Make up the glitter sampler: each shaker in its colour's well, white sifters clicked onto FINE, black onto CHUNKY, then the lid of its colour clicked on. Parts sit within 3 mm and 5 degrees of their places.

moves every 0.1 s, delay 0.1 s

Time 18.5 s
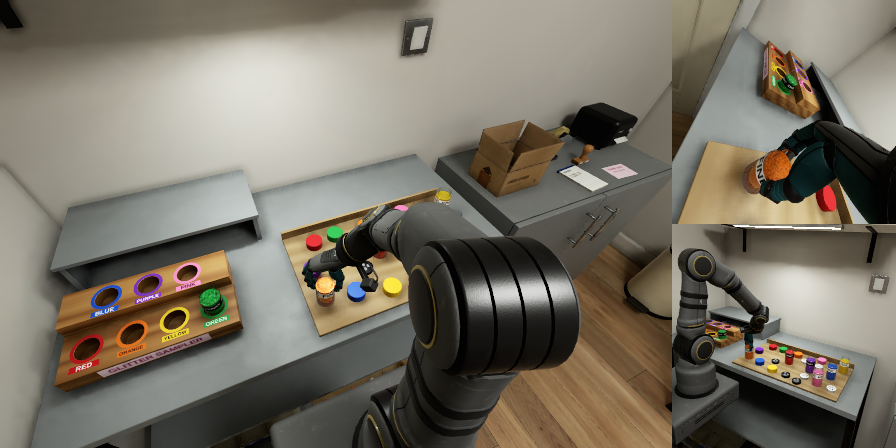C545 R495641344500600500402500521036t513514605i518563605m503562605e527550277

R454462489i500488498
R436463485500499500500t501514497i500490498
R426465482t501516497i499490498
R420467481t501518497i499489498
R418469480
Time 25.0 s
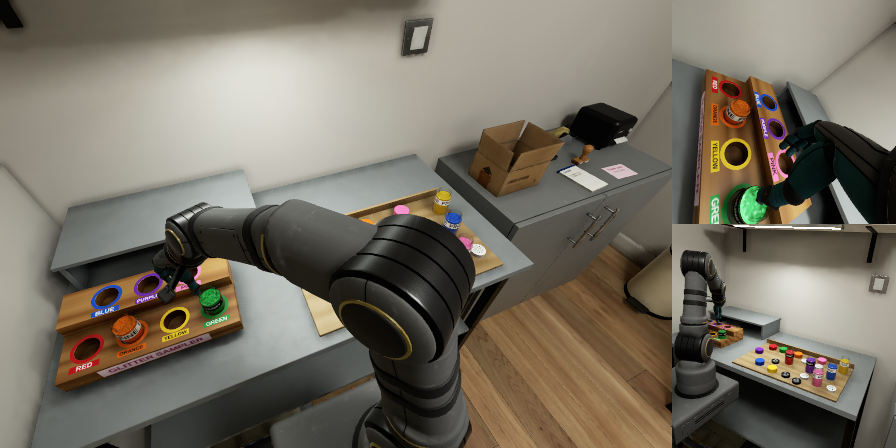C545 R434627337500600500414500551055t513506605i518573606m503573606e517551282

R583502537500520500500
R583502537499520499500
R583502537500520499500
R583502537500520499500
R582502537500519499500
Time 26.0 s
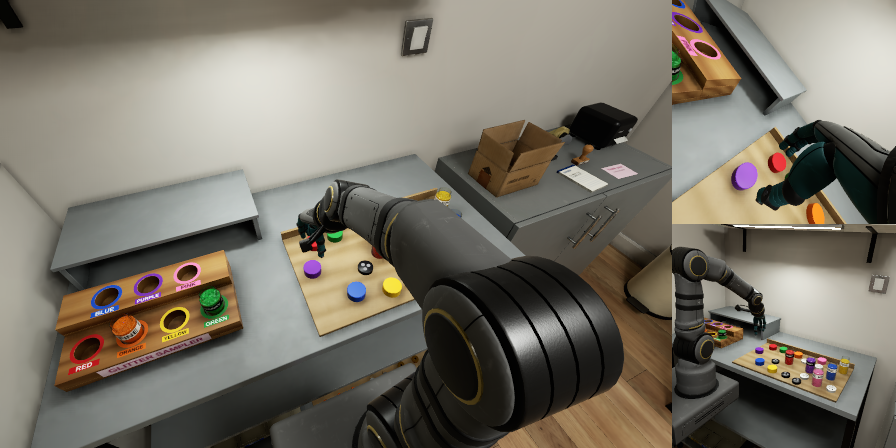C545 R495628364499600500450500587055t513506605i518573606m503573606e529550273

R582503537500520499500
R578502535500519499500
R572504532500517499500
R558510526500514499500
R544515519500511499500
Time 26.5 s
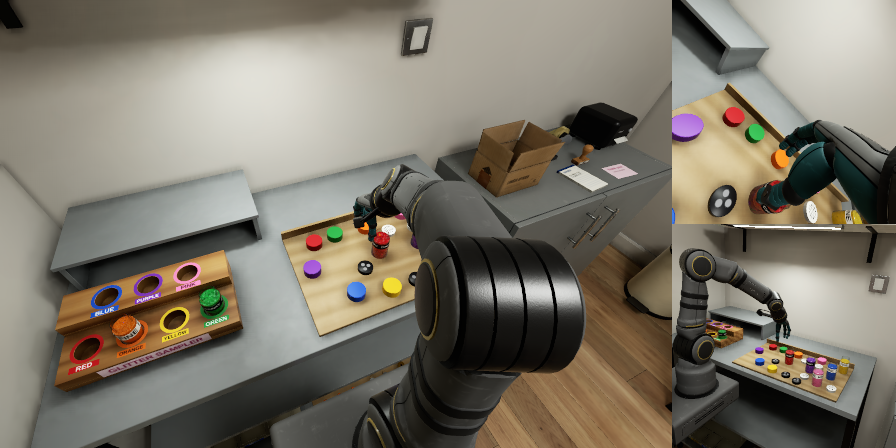C545 R523629376500600499471500596055t513506605i518573606m503573606e528550281

R527514512
R514509507500504500500
hold
hold
hold
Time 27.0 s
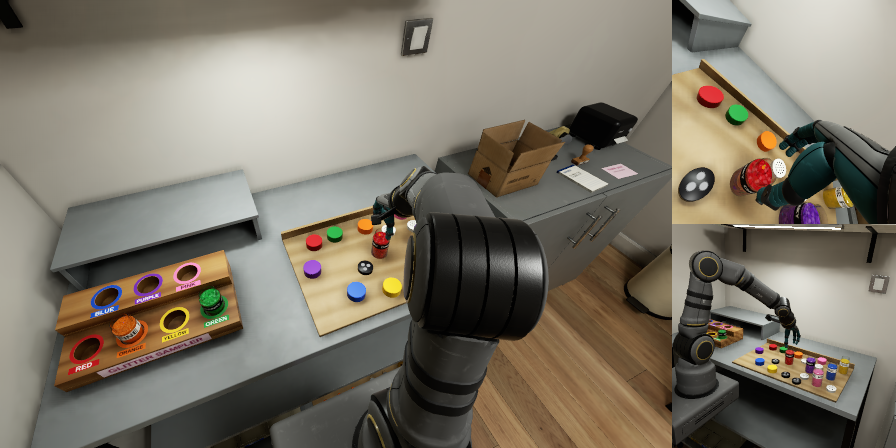C545 R530633379500600499477501597055t513506605i518573606m503573606e527551286

hold
hold
R500500500
R499500500
R499501499
hold
R499500500
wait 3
R500511501
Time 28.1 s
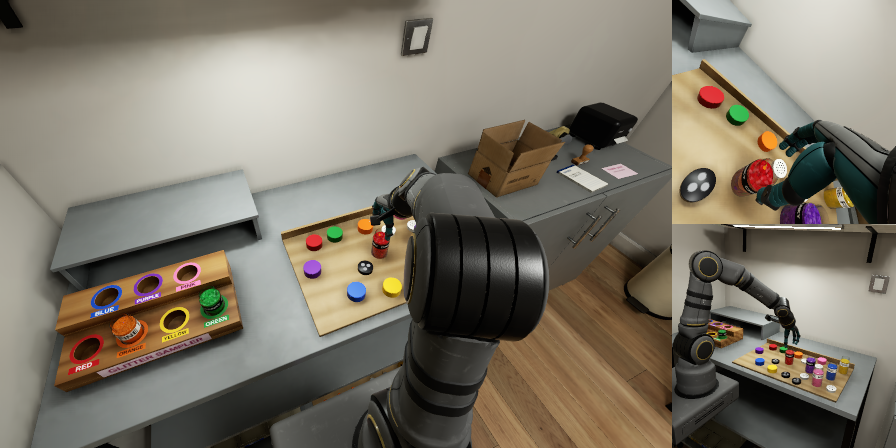C545 R530633379500600499477501597055t513506605i518573606m503573606e527551285

R500521501
R500529501
R500529501
R501524500
R501517500t500502500i499499500m500497500
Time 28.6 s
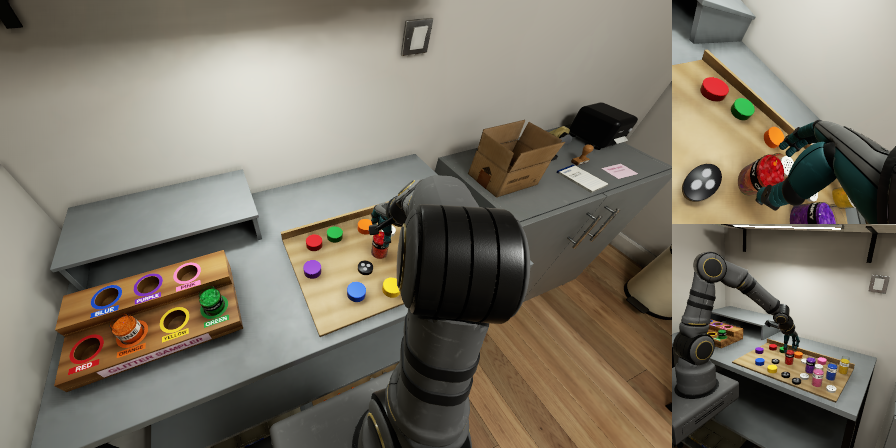C545 R529642379500600499477501597055t513506605i518573606m503573606e526552290

Rt500508500i499493500m500491500
Rt500511500i500490500m500488500
Rt500511500i500490500m500487500
Rt500510499i500489499m500487499
Rt500500499i500495500m500498499
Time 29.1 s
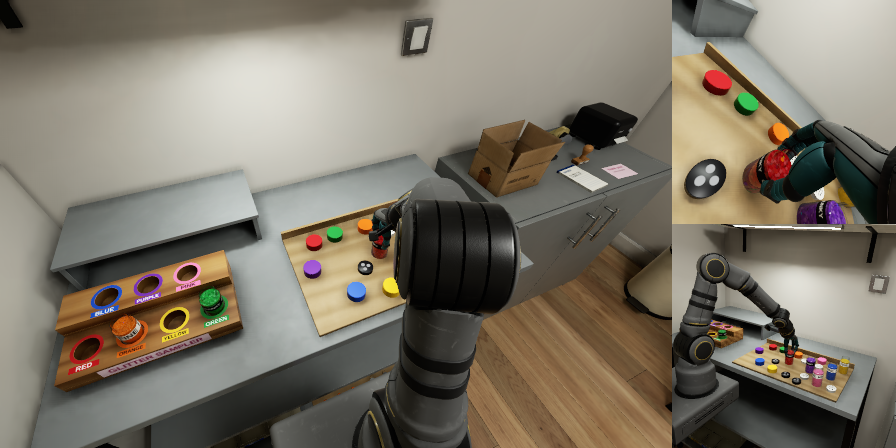C545 R530644379500600499477501597037t513513605i518563606m503562607e525552291

R499498500t500507499i500496499m500497498
R496488499t501515497i500494498m500497497
R490476496501498500500t501520497i500492498m500495498
R473469489501494500500t501515498i500493499
R455469480500490500500t501513498
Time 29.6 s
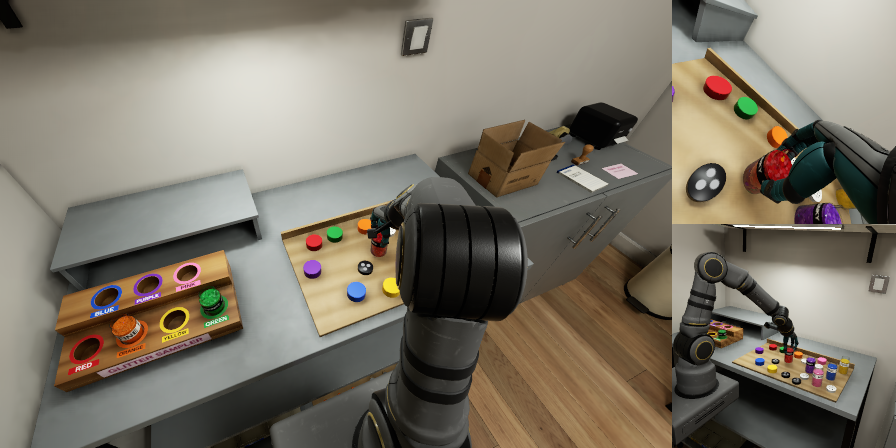C545 R527639378500600500476500597036t513514604i518563605m503562605e526551287

R438473473500487500500m501494499
R428477468500485500500t501515497i499491498
R423480466500483500500t501516497i499490498m501493498
R421481465500483500500t501517497i499489498m500492498
R420482465499483500500
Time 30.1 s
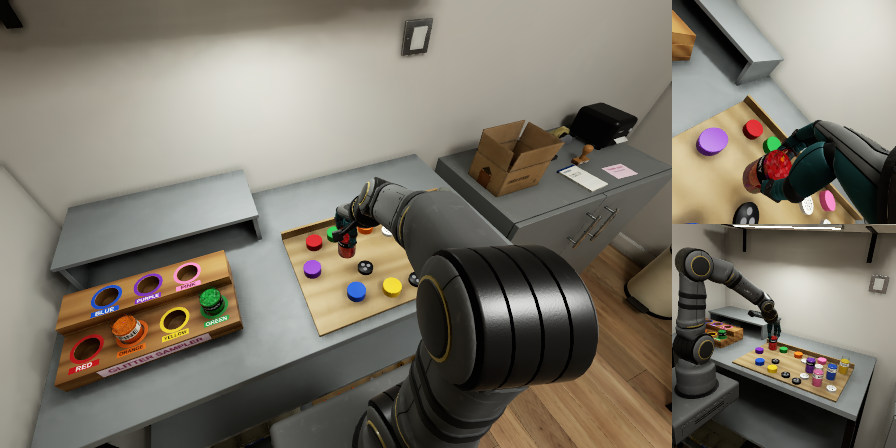C545 R502630367500600500458500591036t513514604i518562605m503562606e529550275

R420484464499483500500
R419484464499483500500
R420485464500483501500
R419485464500482501500
R419485464500482501500
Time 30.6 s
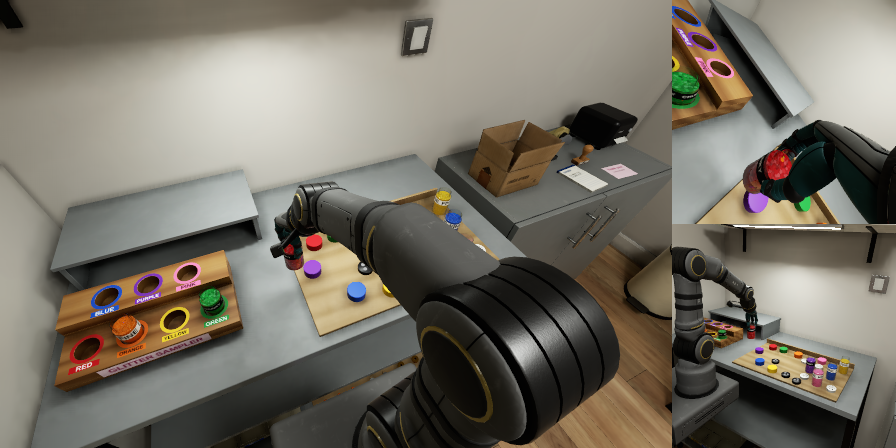C545 R472624354500600500439500580036t513514605i518562605m503562606e528550272

R419486464500482500500
R419487463500483500500
R419487464500483501500
R419488463499483501500
R419488464499483501500
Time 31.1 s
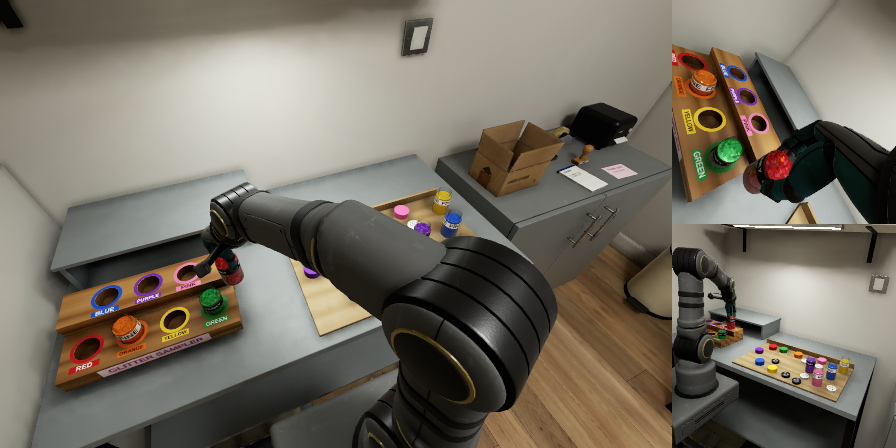C545 R442620340501600500423500564036t513514605i518562605m503562606e521550278

R419489464499483501500
R419491464500483501500
R418493464500483501500e455516522
R418497463500482501500e450520520
R419501464500482501500
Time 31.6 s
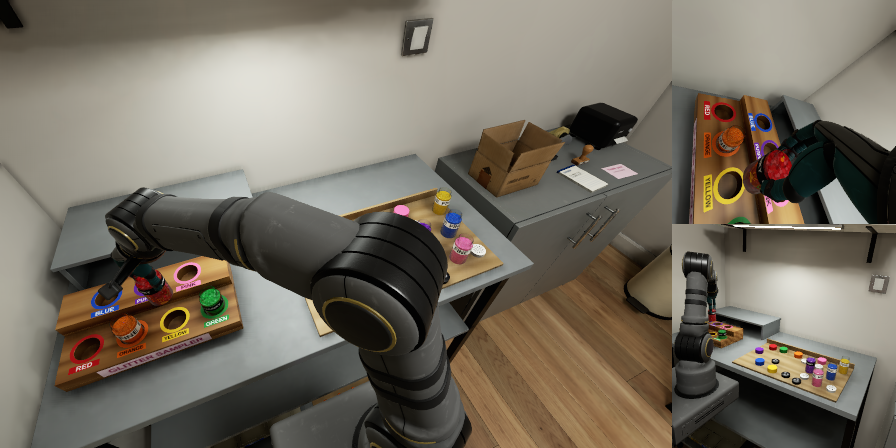C545 R411616327501600500411501546036t513514605i518562605m503562606e506554287

R421510464500482501500
R425519467500483501500
R436531472500485501500
R450541478500486501500
R469544486500489501500
